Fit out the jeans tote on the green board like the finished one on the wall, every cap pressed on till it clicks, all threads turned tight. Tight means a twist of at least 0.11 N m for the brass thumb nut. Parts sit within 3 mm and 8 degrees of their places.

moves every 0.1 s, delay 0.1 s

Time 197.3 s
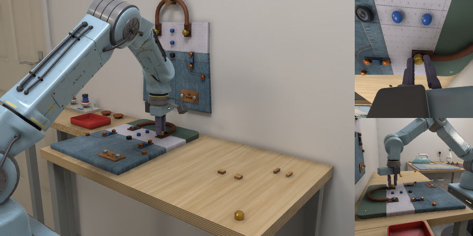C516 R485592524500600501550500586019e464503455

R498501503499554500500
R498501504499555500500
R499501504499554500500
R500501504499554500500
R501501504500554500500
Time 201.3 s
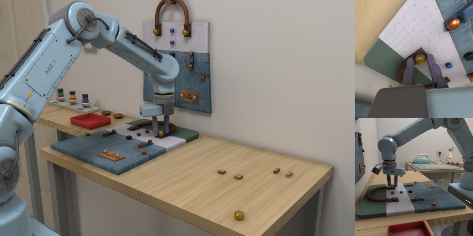C516 R489592528501600500417501444026e438506474

R496500501500465500474
R497500500500479500500
R499500499500493500500
hold
R500500500
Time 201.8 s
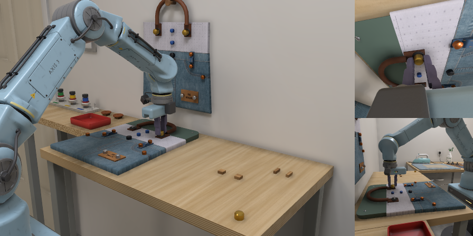C516 R488592528501600500441501419019e440504472

hold
hold
R501500500500510500500
R502500499500523500500
R502500498500536500500
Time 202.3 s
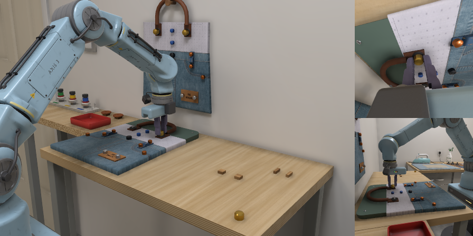C516 R488592528501600500433501426019e440504473

R502500497500544500500
R501500497500542500500
R501500498500534500500
R501500499500522500500
R500500499500510500500
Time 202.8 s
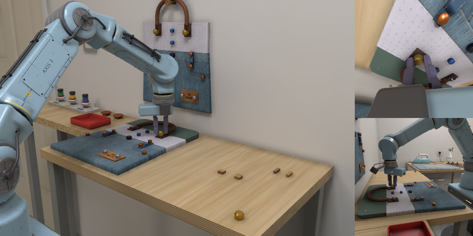C516 R489592527501600500401500486019e434506476

R501500499500504500500
R500500500500503500500
R500500500500503500500
R500500500500503500500
hold
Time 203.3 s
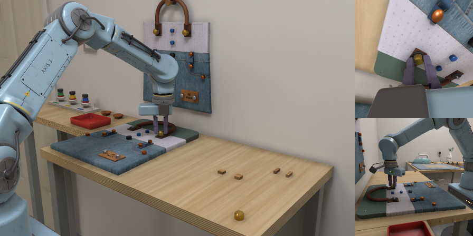C516 R489592527500600500400500494019e433507477

R501500500500501500500
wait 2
R501500499500507500500
R501500499500513500500
R500500499500510500500
hold
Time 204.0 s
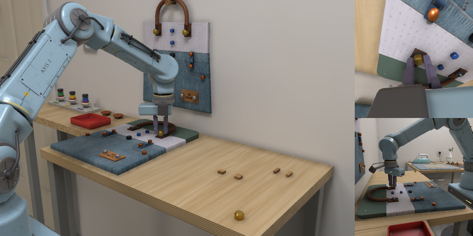C516 R489592526500600500400500504019e433507477

hold
R501500500500501500510
hold
hold
hold
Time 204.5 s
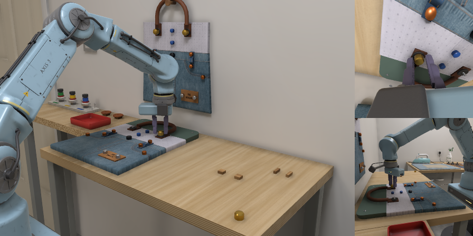C516 R489592526500600500400500507028e432507478

hold
hold
R501494500
R502487499500500500503
R503480497500498500500
R503477492500495500500
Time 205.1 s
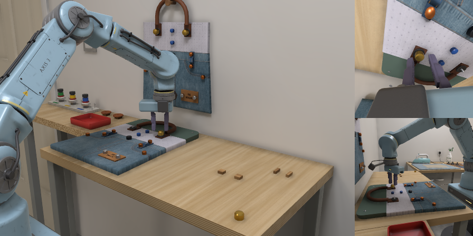C516 R489588526500600500400500507029e432506477

R508484476500485500500
R514494459500474500500
R517499451500469500500
R516501450500469500500
R517502450500469500500
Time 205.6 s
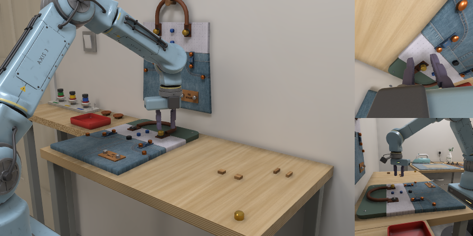C516 R496583508501600500405501468032e436496465

R518502449500468500500
R516502451500468500500
R517502450499468500500
R517502449499468500500
R517502449500468500500
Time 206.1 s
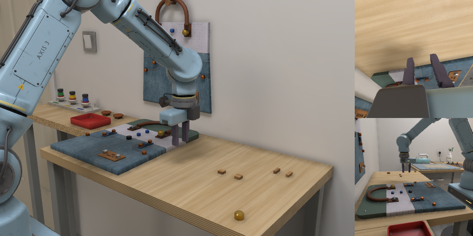C516 R505584480501600500441500419032e445487448

R517502450500469500500
R517502449499468500500
R517502450500468500500
R517502450500468500500
R517502449500468500500
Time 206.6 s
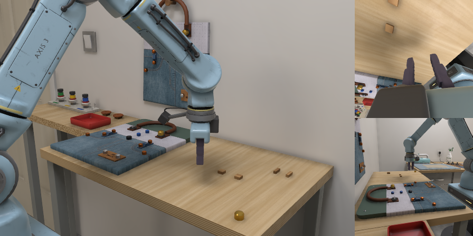C516 R515585452500600500497500400032e454483431

R517502450500468500500
R517502450500468500500
R517502451499469500500
R517503451500469499500
R516506454500471499500
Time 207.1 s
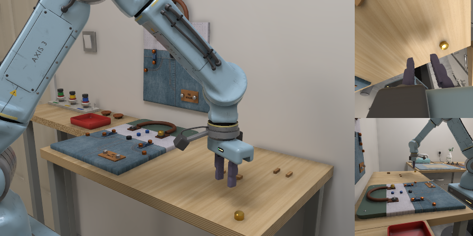C516 R524586424500600500555500416032e461483415

R511514466500479500500
R506521482500488500500
R502521493500495500500
R500516498
R500512500
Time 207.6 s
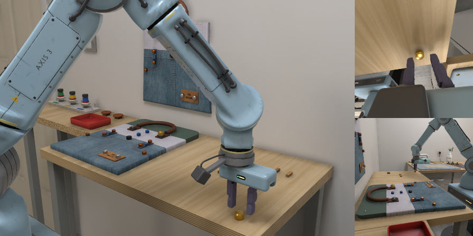C516 R528595411500600500576500435032e469487405

R500508501
R500504501
hold
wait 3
R500500500500500500469
hold
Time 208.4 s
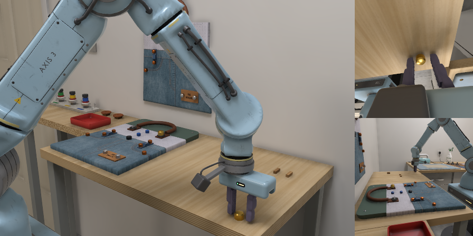C516 R528598411500600500576500434032e471488406

hold
hold
hold
hold
R500495500
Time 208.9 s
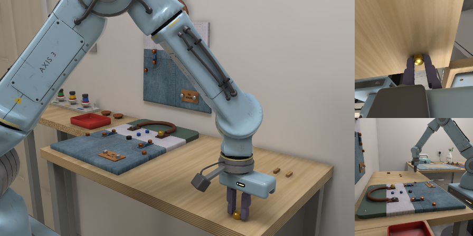C516 R528598411500600500576500434019e471488406

R500486500
R497477505500496500500
R492471515500489500500
R487475528500480500500
R481488540500472500500
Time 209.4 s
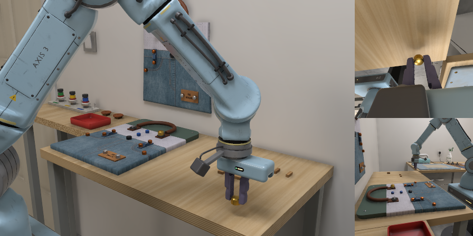C516 R526589414500600500580500441019e465484406

R478498546500468500500
R476500549500467500500
R476500549500466500500
R477500548500466500500
R477500548500466500500
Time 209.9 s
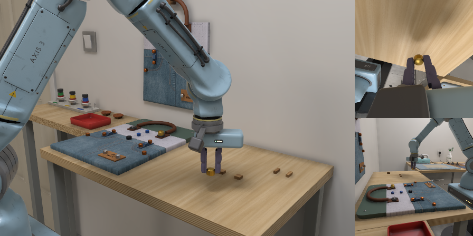C516 R515586439500600500600500496019e459481412

R477500548500467500500
R476500549500467500500
R476500549501466500500
R477500548501467500500
R477500548500467500500
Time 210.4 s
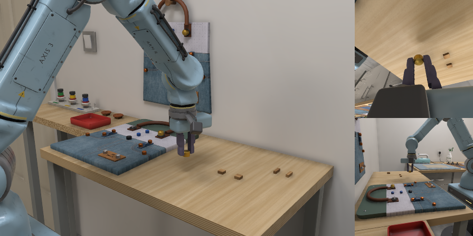C516 R502586466501600500582500557019e458482421

R477500548500467500500
R477500549500466501500e509512519
R477500548500466500500
R477500547501467500500
R476500548501467500500
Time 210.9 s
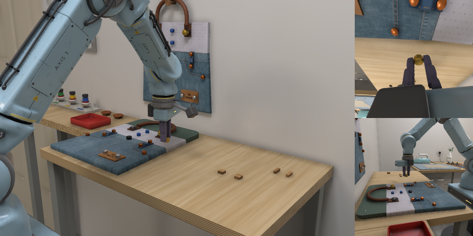C516 R489586492500600500531500595019e461488432

R478500547500468500500
R477500548500467500500
R476500549500466500500
R477500549500466500500
R478500547500467500500
